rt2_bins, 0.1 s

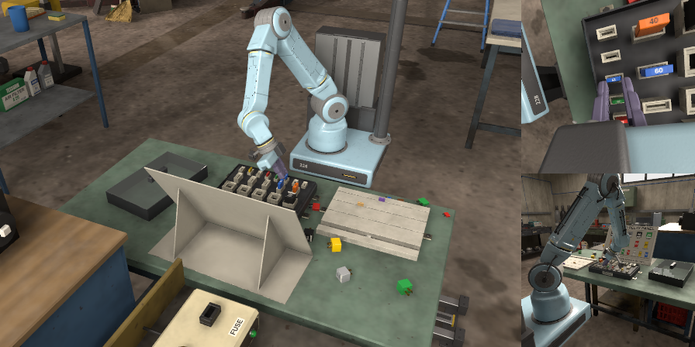R 447 -27 59, 0 56 -83, 100 0 -1, 18. Base. Camera 1688 454 941, -76 -34 -56, -41 91 -1

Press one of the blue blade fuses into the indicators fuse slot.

0 128 128 126 128 128 128 255 128 128 128
